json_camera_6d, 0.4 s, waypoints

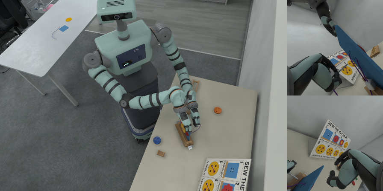R 230 177 963, 16 66 73, 27 68 -68, 10, tips 14 23 90, 14 55 92, 5 37 62. L 314 190 1071, 13 99 11, -10 -10 99, 0, tips 15 -31 90, 16 -43 91, 6 -37 54. Base. Camera 1149, -12 -53 -84
{"right": {"position": [0.230, 0.177, 0.963], "rotation": [0.949, -0.307, 0.068, 0.269, 0.681, -0.681], "gripper": 0.010, "thumb": [0.014, 0.023, 0.090], "index": [0.014, 0.055, 0.092], "middle": [0.005, 0.037, 0.062]}, "left": {"position": [0.314, 0.190, 1.071], "rotation": [-0.987, 0.140, -0.085, -0.099, -0.097, 0.990], "gripper": 0.000, "thumb": [0.015, -0.031, 0.090], "index": [0.016, -0.043, 0.091], "middle": [0.006, -0.037, 0.054]}, "base": [0.000, 0.000, 0.000]}

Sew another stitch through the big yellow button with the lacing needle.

{"right": {"position": [0.230, 0.177, 0.963], "rotation": [0.949, -0.307, 0.068, 0.269, 0.681, -0.681], "gripper": 0.010, "thumb": [0.014, 0.023, 0.091], "index": [0.014, 0.055, 0.092], "middle": [0.005, 0.037, 0.062]}, "left": {"position": [0.310, 0.193, 1.069], "rotation": [-0.994, 0.103, -0.047, -0.058, -0.109, 0.992], "gripper": 0.000, "thumb": [0.016, -0.034, 0.089], "index": [0.017, -0.040, 0.089], "middle": [0.006, -0.037, 0.053]}, "base": [-0.001, 0.001, 0.000]}
